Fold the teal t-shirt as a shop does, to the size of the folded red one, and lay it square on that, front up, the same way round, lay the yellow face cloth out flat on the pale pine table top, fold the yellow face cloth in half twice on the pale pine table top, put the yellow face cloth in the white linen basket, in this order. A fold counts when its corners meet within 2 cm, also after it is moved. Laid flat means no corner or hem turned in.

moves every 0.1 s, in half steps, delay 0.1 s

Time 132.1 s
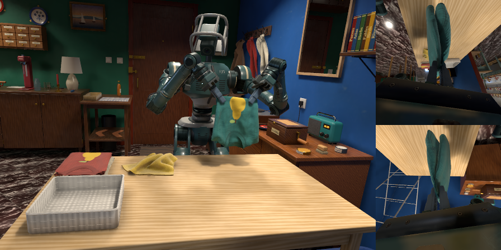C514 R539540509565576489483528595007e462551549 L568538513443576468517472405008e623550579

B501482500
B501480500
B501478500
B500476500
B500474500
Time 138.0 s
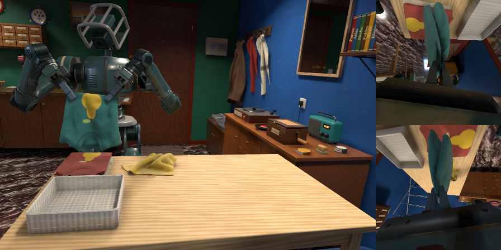C514 R396540477565575487484531594007e320550520 L425538481444575466517470406008e481549548

R489506456490500499500 L491506455490500499500
R489508451490500499500 L491506450490500499500
R492508452489500497500 L493508451490500499500
R494508453489500497500 L496510452490500499500
R496512452487500498500 L498512451487498498500
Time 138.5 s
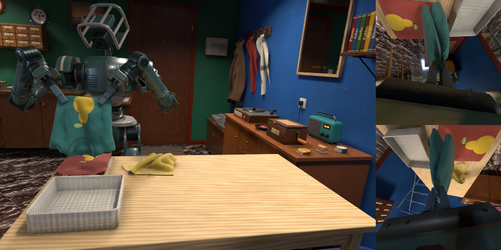C514 R394542465567572481484539591007e319549520 L423540469445573460516462409008e478547546

R499516453487502498500 L499514453487498498500
R500518454490502499500 L500518454487500498500
R501520456490500499500 L501522456489500497500
R502522458489500497500e513508502 L502524458490500499500e482508496
R502520467490500499500 L502520467490500499500
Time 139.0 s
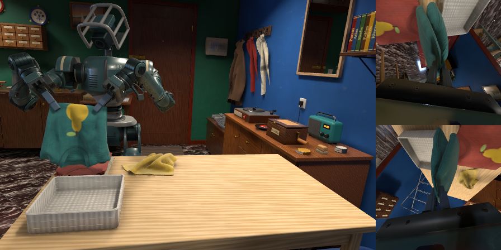C514 R394547452568569473485549586007e321549519 L423545456447570452515452414008e474546544

R502516474493500499500 L503518476493500499500
R502510483495500498500 L502512483496500500500
R501506490 L500506488497500499500
R502504495 L502502495
R502500499498502501500
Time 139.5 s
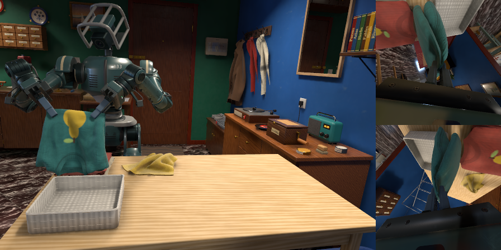C514 R395551447569566470485553584007e323550520 L424549451447567449515448416008e471547543

R501500502 L501502502
R497504504 L497502504
R497508506499500498500 L498506505497500499500
R498510508 L499510510
R500512512497500499500 L498514513
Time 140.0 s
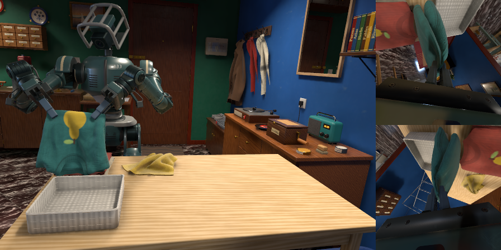C514 R394552448568566469486554583007e322551520 L424550452447567448515447417008e472548544

R497516515 L497518515498500501500
R496522518496498500500 L496520518496500500500
R496522521 L497522523
R496526525495500498500 L496524525495500498500
R494526526495500498500 L497524527495500498500
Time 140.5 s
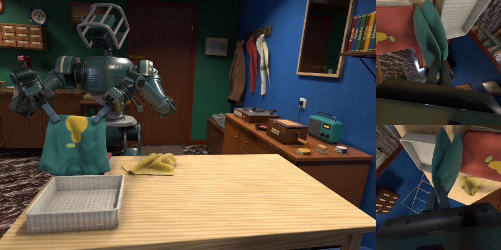C514 R393558454569564467486557581007e317558525 L423556457448565446514444418008e475556549

R495524528495500498500 L495524528495500498500
R495524528495500498500 L495524528493500499500
R496524530495500498500 L494524531
R496524530495500498500e485530527 L494524531496500500500
R495524528493500499500 L494522531495500498500
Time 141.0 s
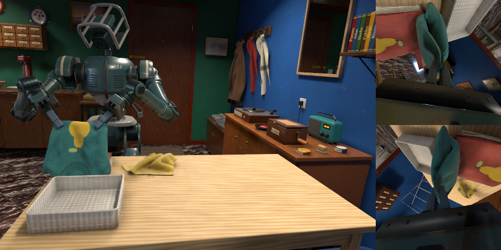C514 R392564462570562463487561578007e311567532 L421563465448563442514440422008e479564557

R495524528493500499500 L494522531495500498500
R493524529495500498500 L496524530493500499500e506530531
R495526528495500498500 L495526528493500499500
R495526528493500499500 L495526528493500499500
R494526526491500500500 L494524526492500498500
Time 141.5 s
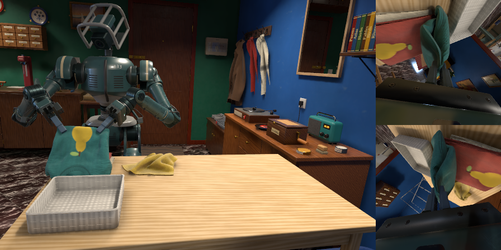C514 R391571469570559460488566574007e307572538 L420569472449560439514435425008e481570563

R496528525490500499500 L494526526492500498500
R496528525492500498500 L496526525492500498500
R496528525492500498500 L497528527490500499500
R496528525490500499500 L494528526491500500500
R497528527490498499500 L496526525493500499500
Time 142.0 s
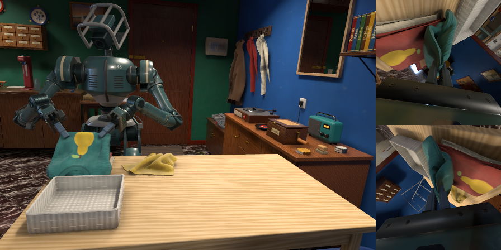C514 R389578476571554455489572569007e302577548 L418576480450555434513429431008e484576573

R494528526493498499500 L496526525492500498500
R496528525493500499500 L494528526492500498500
R496528525490500499500 L495528528490500499500
R496528525490500499500 L497526527490500499500
R494526526492500498500e492516543 L495526528492500498500
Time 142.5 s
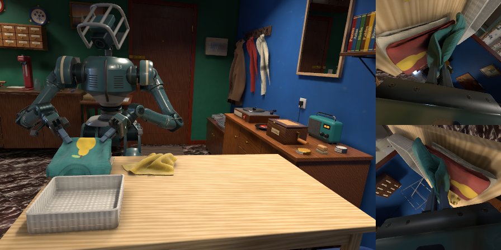C514 R388586483572549451489578562007e297581557 L417584487451551429512423437008e485581583

R494526526492500498500e492514543 L494524526492500498500
R497526527490500499500e488510541 L494526526491500500500
R496526525490500499500 L496526525493500499500
R497524524492500498500 L497524524492500498500
R497520520495500498500 L496518521493500499500
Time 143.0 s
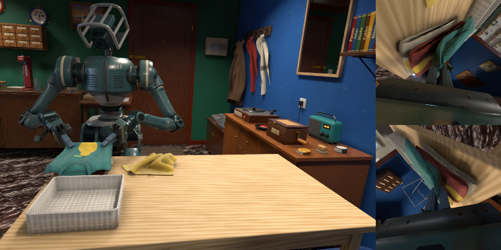C514 R387593491573543447491583555007e293585571 L416591495452545425510418444008e485586596

R496518518495500498500 L496516518495500498500
R497514515496500500500 L498514513495500498500
R497512511496500500500 L499512510
R499508507 L499508507
L498504505
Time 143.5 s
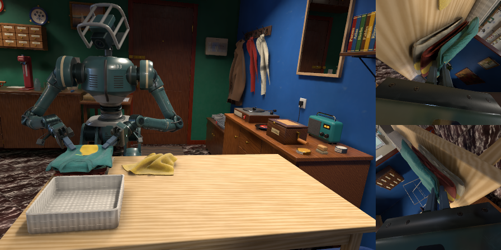C514 R386596494573540445492585551007e292585576 L415595498452543424509416447008e484587601

R500506504
hold
hold
R500504500
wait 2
R502504503 L502502503
R502508508500500500509 L504504507498500501508
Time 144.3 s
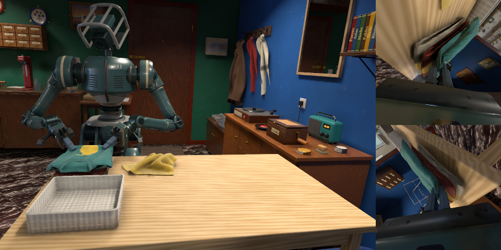C514 R386597495573541445491585551007e292586576 L415595499452543424509416447008e484587602

L503504505
hold
R502510503 L500502500
R501510502
hold
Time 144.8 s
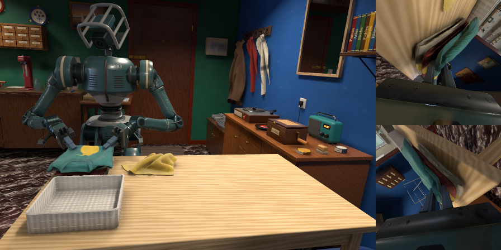C514 R386597496573539444492586550015e292586577 L415596500452542423510415448016e485587603

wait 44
R501508502504500503509 L500500500500500500508
hold
R500508504 L500498500
R498510508 L502500503
R495510512 L505500509
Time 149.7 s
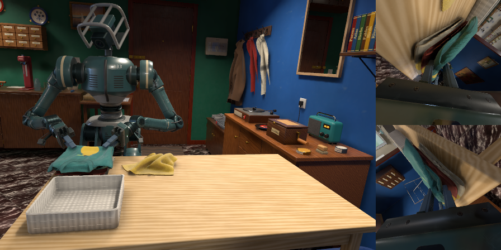C514 R386596495573540444492586550023e292586577 L415595500452542423510415448023e485587603

R485510518 L508500518
R477510524504500503503 L513500527
R468508529 L517500534
R463508532 L520498537
R460502522509500504500 L525492532504500500500
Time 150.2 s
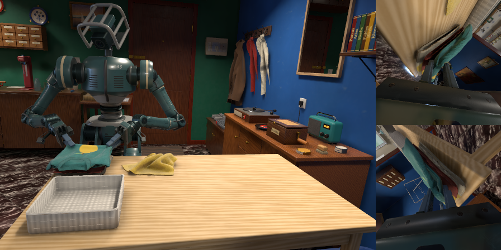C514 R382596500573539444492586550024e288584581 L418595506452542423510415448024e488585609

R460496511516498505500 L529488523513500502500
R464486502521500504500 L532480512518500504500
R470474499522500506500 L532472508521502504500
R471468498524500505500 L530468509523502503500
R473466497524500505500 L527468508523500503500
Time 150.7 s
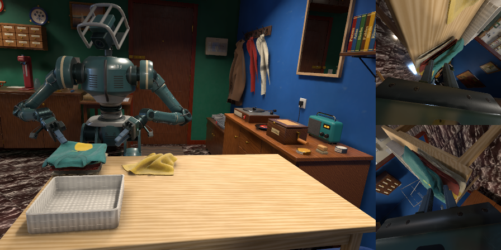C514 R372592503571551452488576564026e276573578 L427590512450551430512424436024e500575609

R475468496524500505500 L524470505523500503500
R479472496523500503500 L522474502523500503500
R481476490523500503500 L521478497523500503500
R482478485523500503500 L522480490524500505500
R484480479524500505500 L523482485524500505500
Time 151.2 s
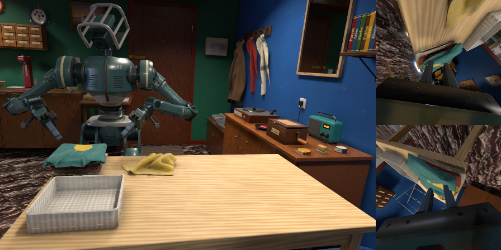C514 R365584501569563464486560579026e273566568 L433582512448563442515440421024e506568601

R486480476524500505500 L522482481523502503500
R488480470523500503500 L520482475523502503500
R489482465523500503500 L522484469523500503500
R492484461523500503500 L523486467523500503500
R495484459523500503500 L521486463523500503500
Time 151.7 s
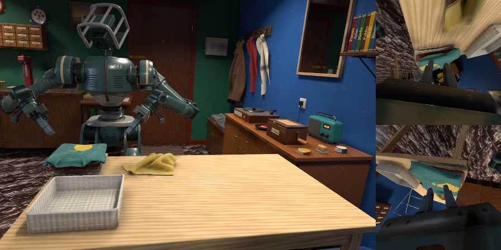C514 R362579493566572480484540590026e278563555 L440577506445572458516460410024e505564589

R495486459521500504500 L516486463520500503500
R497488463518500504500 L513490465517500502500
R499492469514500501500 L511492471513500502500
R500494475510500501500 L508496477510500501500
R500496484508500502500 L505498484507500501500
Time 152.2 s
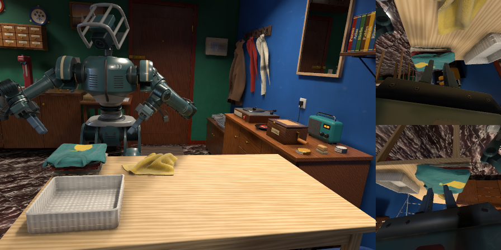C514 R361576484564576492483524595026e285561544 L443574497442576470517475405024e502562578

R500498488 L503498489504500500500
hold
R500500500500500500500
hold
hold
R497502504500502500534
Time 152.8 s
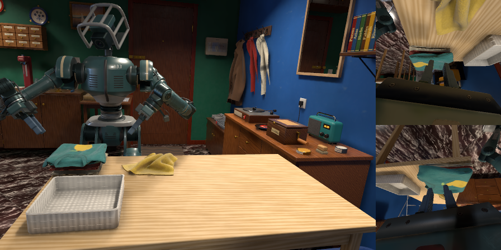C514 R361575481563577495482520596026e287560541 L444573495442577473517478404024e501561575

R494502510501504497500
R491504521503506496500
R487508530502510495500
R481512540502514492500
R477514549504516491500
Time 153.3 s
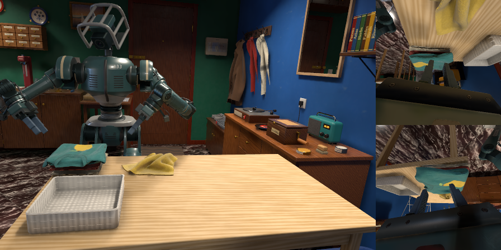C514 R359576485565576493488520597058e283561546 L444573495442577472517478404024e501561575

R478518558508520489500
R478522563507522487500e448496588
R482524563506524485500e454492590
R486524558506524485500e460484584
R488526548508524486500e471488576
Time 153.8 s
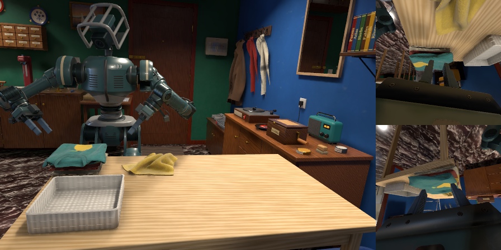C514 R353581501571569483509515598060e269560568 L444573495442577472517478404024e501561575

R490526540508524486500
R495528532507524487500
R499528523502524487500
R504530520500524488500
R511532519499526489500
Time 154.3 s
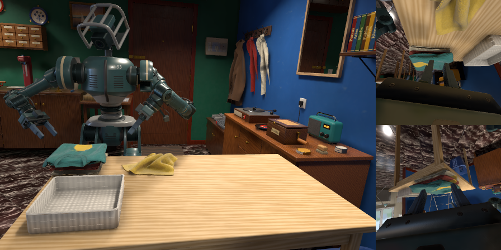C514 R351589512574559467536507593060e266561591 L444573495442577472517478404024e501561575

R519532517499526489500
R526532518499526489500
R532532516499526489500
R536532515497526490500
R536532512497526490500
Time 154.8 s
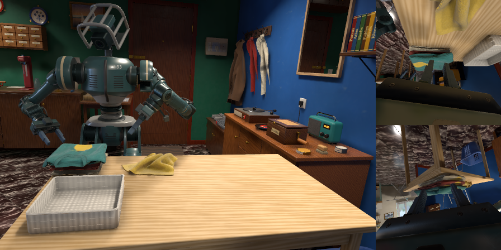C514 R357597516570552450556504583060e274571604 L444573495442577472517478404024e501561575

R535530510499524489500
R534524504498518492500
R531520494498512497500
R529516482
R525510475
